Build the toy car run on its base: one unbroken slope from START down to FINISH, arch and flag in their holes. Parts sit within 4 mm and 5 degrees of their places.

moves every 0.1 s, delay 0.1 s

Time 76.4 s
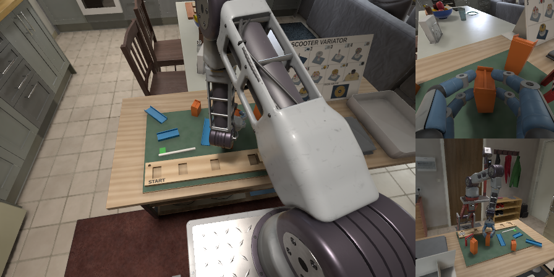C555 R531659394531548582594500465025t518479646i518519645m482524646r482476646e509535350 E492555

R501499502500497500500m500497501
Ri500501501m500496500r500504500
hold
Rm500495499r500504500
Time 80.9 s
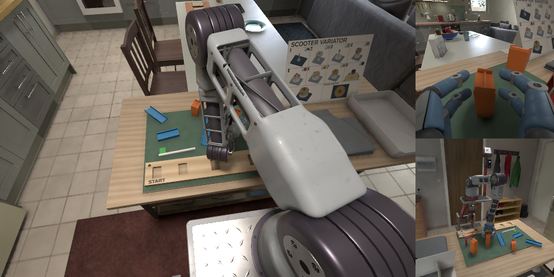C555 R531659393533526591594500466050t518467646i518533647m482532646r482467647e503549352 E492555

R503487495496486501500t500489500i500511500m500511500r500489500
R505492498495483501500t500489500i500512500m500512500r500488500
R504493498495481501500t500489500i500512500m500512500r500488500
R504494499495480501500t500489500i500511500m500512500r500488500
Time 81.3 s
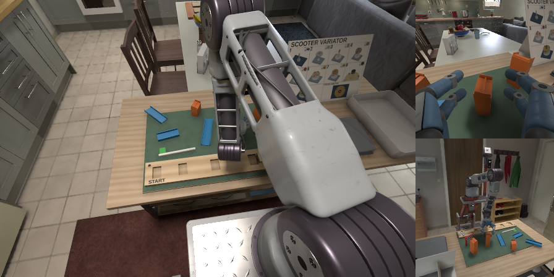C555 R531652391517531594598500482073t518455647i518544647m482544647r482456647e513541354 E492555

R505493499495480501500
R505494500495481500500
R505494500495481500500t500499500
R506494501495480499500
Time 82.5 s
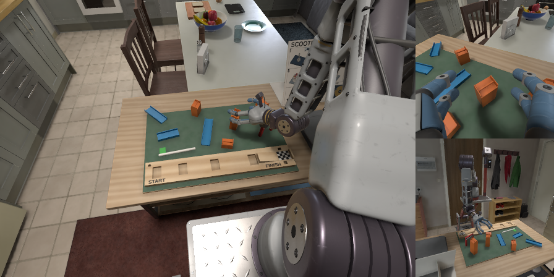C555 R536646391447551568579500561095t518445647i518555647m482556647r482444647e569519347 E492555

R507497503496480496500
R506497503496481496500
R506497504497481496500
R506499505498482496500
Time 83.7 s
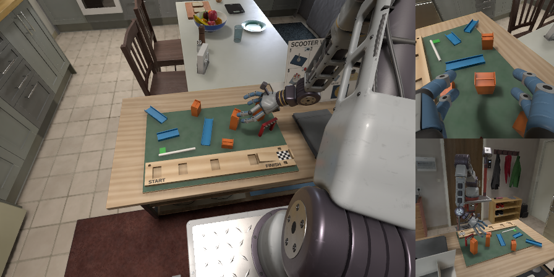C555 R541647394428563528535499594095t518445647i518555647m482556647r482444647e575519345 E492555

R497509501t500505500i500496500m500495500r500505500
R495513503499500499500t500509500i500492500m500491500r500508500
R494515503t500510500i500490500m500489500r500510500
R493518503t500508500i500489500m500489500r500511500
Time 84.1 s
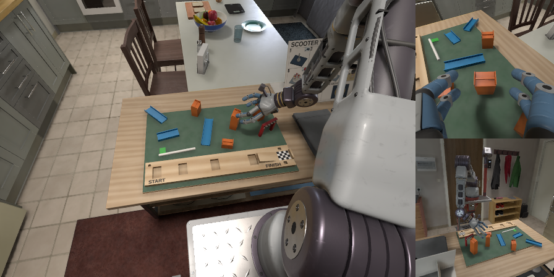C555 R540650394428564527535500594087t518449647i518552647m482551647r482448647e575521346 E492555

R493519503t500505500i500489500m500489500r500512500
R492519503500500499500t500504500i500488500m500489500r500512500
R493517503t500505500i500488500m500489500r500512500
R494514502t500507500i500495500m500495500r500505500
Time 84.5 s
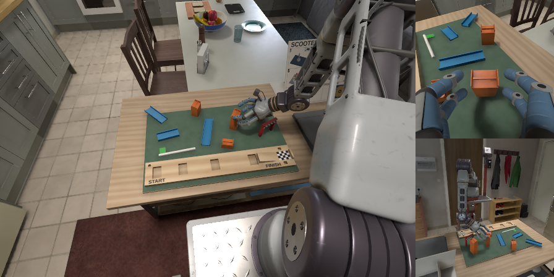C555 R537658395428564527535500594065t518458647i518539647m482538647r482462647e573528350 E492555

R495511502t500509500i500495500m500495500r500505500
R496509502t500505500r500501500
R497506501t500505500m500499500
R499503501t500504499i500493499m500493499r500507499
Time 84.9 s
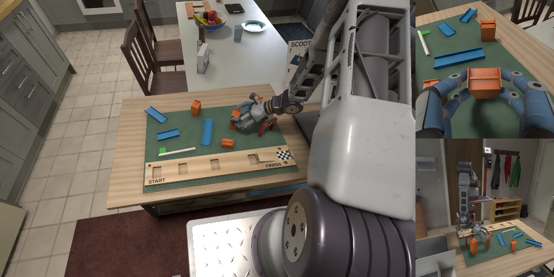C555 R534663396429565527535500594050t518466647i518532647m482532647r482467647e572532352 E492555

R499502500t500511497i500483495m500483495r500519495
Rt500518495i500473491m500473491r500528491
Rt500516496i500476493m500476493r500526492
Rt500514497i500478494m500478494r500524494
Rt500513497i500480495m500480495r500522495
R499499500t500511497i500482495m500482495r500519495
R495491498t500510498i500483496m500483496
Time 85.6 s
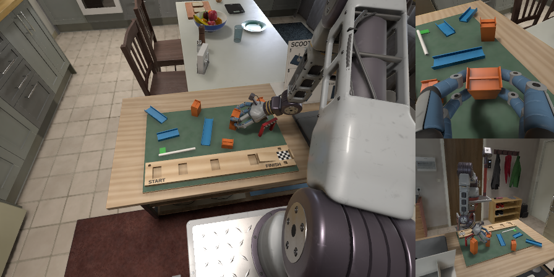C555 R534664396429565527535500594045t518469646i518530646m482530646r482469646e571533353 E492555

R489481494i500484496r500518496
R479474486500498500500m500484496
R470474477500495500500
R464478469500492500500
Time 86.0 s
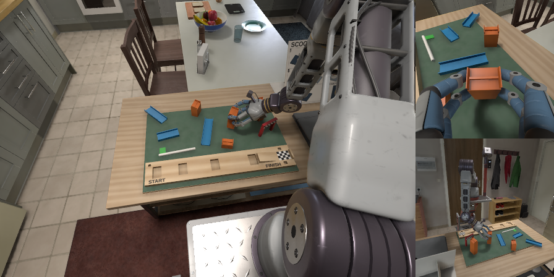C555 R529657393428565527535500594046t518468646i518530646m482530646r482469647e568526351 E492555

R463482465500490500500
R462487462500488500500
R463490460500488501500
R463493459499488501500
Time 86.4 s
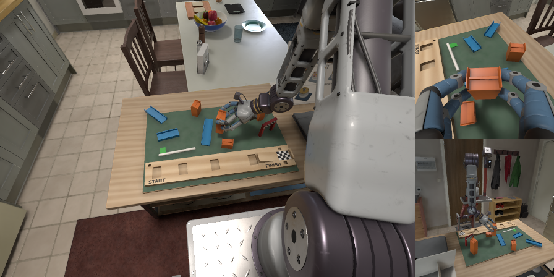C555 R514649379426565517522499598046t518468646i518530646m482530646r482469647e557516347 E492555

R464495458499488500500
R464498458500488500500
R464499458500488500500
R464502458500488500500
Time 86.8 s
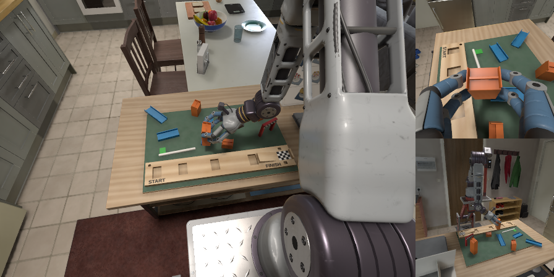C555 R498647361424565504505500600046t518468646i518530646m482530646r482469647e546513346 E492555

R464505459500489501500
R466510462500491501500
R470514467500493500500
R478517477
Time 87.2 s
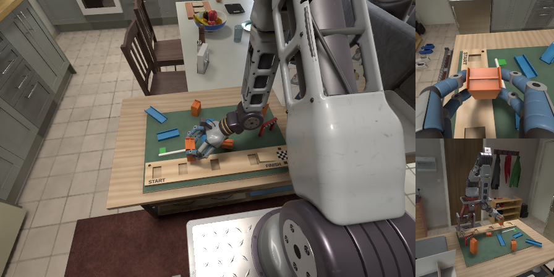C555 R483649343424565492489499599046t518468646i518530646m482530646r482469647e531514346 E492555

R487518488
R495512496
hold
R500500500500499500500
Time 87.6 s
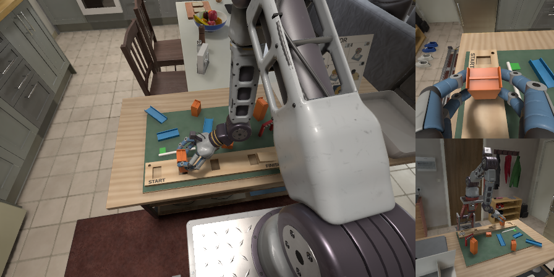C555 R477656336425565490486499599046t518468646i518530646m482530646r482469647e523521348 E492555

hold
hold
R500500500
R499501500499500500500
R498503499
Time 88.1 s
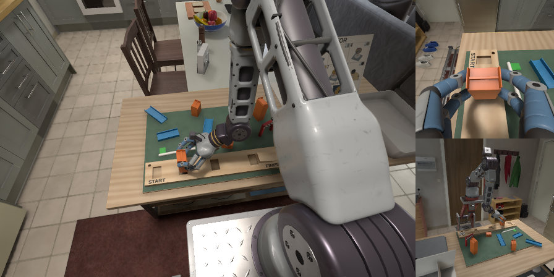C555 R477656336425565489485499599046t518468646i518530646m482530646r482469647e523521348 E492555

R497504499499501501500
R498504499
R498504500
R499504499
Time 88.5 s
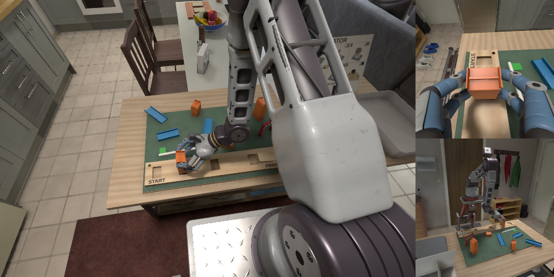C555 R476657336424564489486501599046t518468646i518530646m482530646r482469647e522523349 E492555

R500505499
R500505500
R500505501
R500505500
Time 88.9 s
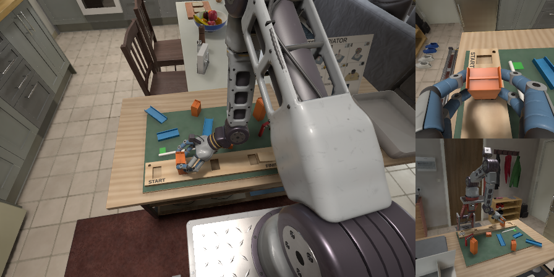C555 R475659336424564489486501599046t518468646i518530646m482530646r482469647e521525350 E492555

R500505500
R500505500
R500504500
R500503500
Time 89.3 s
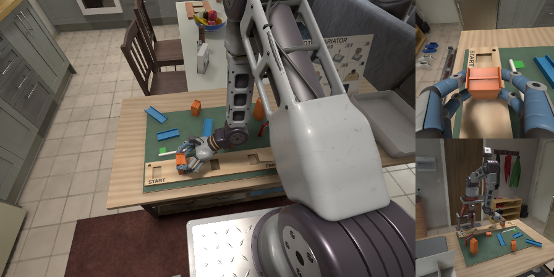C555 R475662336424564489486501599046t518468646i518530646m482530646r482469647e521527351 E492555

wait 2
Rt500508499i500488498m500488498r500514497
R500499500t500503499i500496499m500496499r500505499
Rt500499500i500501500m500501500r500499500
R500498500
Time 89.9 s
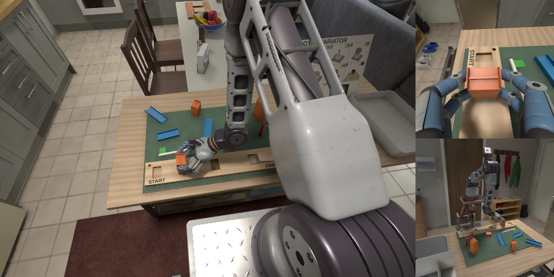C555 R475662336424564489486501599047t518468646i518531646m482531646r482468647e521528351 E492555

R502496500t500499500r500499500
R504493501t500499500i500501500m500501500
R507489502t500497500i500503500m500503500r500497500
R510484504t500493500i500508500m500507500r500493500
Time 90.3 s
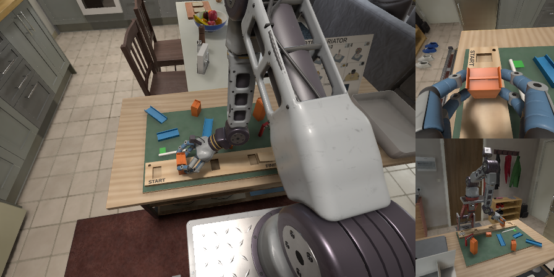C555 R476660336424564489486501599050t518466646i518532646m482532646r482466647e522526351 E492555

R516478514t500491500i500510500m500510500r500490500
R520475526500501500500t500489500i500512500m500512500r500489500
R518478539500504500500t500489500i500512500m500512500r500489500
R514484547500508500500t500489500i500512500m500512500r500489500
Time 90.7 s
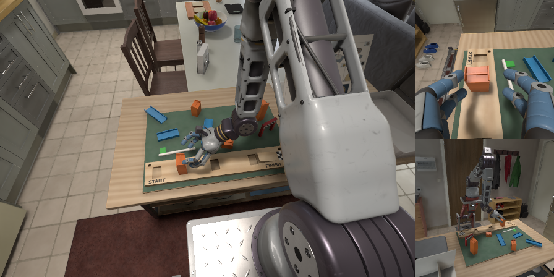C555 R482652342424564489487500599069t518457646i518542647m482542646r482457647e530517348 E492555

R510490553500511500500t500491500i500511500m500511500r500490500
R509494554500512500500i500507500m500507500
R507497554500512500500
R507499554500512500500
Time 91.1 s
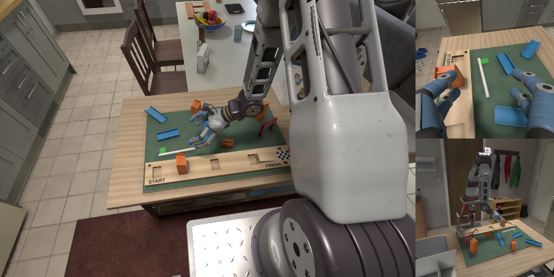C555 R487647364423564500500501600094t518445647i518555647m482555647r482446647e537514346 E492555

R506500554501512500500
R507502554501512500500
R507504554500512500500
R507506554500512500500
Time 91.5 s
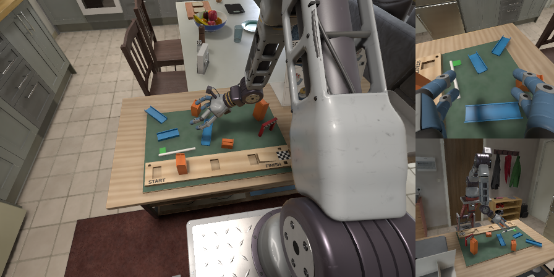C555 R490647387424564513517501598095t518444647i518556647m482555647r482445647e539517349 E492555

R507509550501511500500
R507511545501509500500
R505513534
R502513522
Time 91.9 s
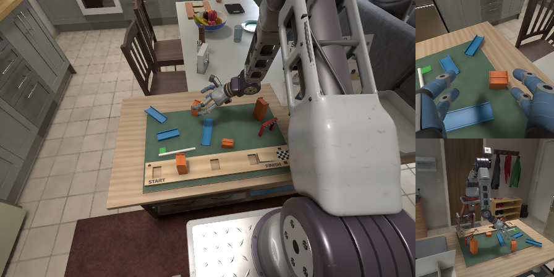C555 R493650409427564524532501595095t518444647i518556647m482555647r482444647e541525353 E492555

R500509511
hold
hold
R500500500500501500500
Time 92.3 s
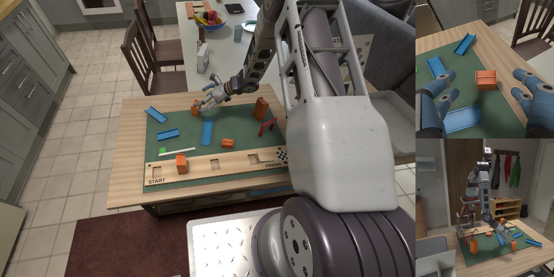C555 R493654415427564525533500594095t518444647i518556647m482555647r482444647e541530355 E492555

hold
hold
R498504501t500505500i500499500m500498500r500501500
R496509502t500508500i500495500m500494500r500504500
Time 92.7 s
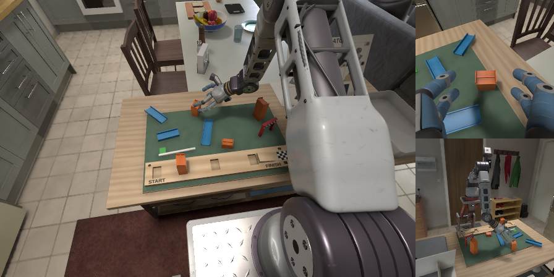C555 R493654415427564526534500594095t518444647i518556647m482555647r482444647e541530355 E492555

R494513503t500511500i500492500m500491500r500508500
R493514503501500499500t500509500i500489500m500489500r500510500
R492517503t500506500i500489500m500489500r500511500
R491519504t500504500i500488500m500489500r500512500
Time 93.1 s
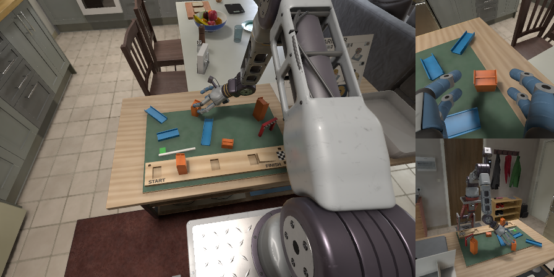C555 R491659416428564526534500594075t518456647i518547647m482546646r482453647e538536357 E492555

R492519504t500504500i500488500m500488500r500512500
R492517504t500505500i500489500m500490500r500512500
R494514502t500507500i500495500m500495500r500505500
R495511502t500505500i500496500m500496500r500505500
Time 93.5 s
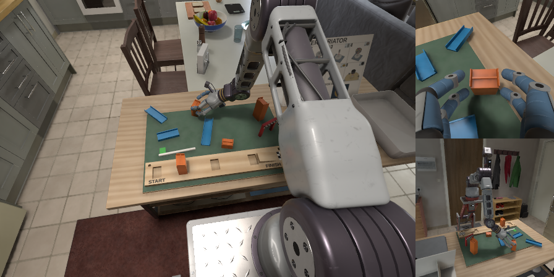C555 R488666417428564526534500594058t518460647i518535647m482534647r482465647e536542359 E492555

R496509501t500505500r500501500
R497507501t500505500m500499500
R498504501t500503499i500495499m500495499r500505499
Rt500509498i500485496m500485496r500516496
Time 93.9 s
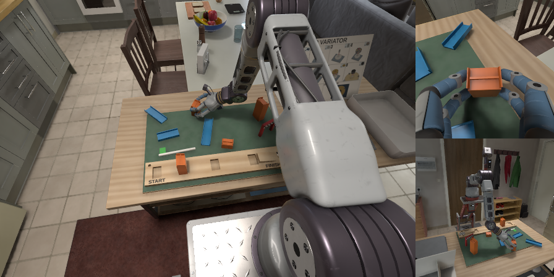C555 R486670418428564526534499594049t518467647i518532647m482532647r482467647e535545360 E492555

Rt500515496i500475492m500475493r500526492
Rt500517496i500474492m500474492r500528492
Rt500516496i500476493m500476493r500526492
Rt500514497i500478494m500478494r500524493
R500499499t500512497i500481495m500480495r500521494
R502492494t500511498i500482496m500482496r500520495
R504484487t500510498i500483496r500519496
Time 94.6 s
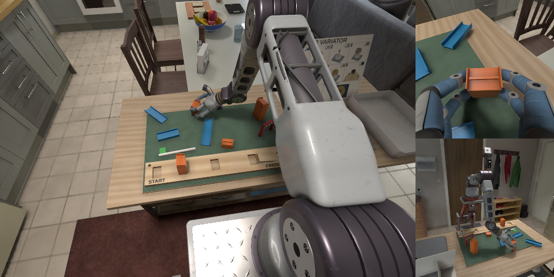C555 R486670418428564526534500594045t519468646i518530646m482530646r482469646e535545360 E492555

R508481475500498500500m500483496
R511483463500495500500r500518496
R514485455500492500500t500510498i500484496m500484496
R514487452500490500500
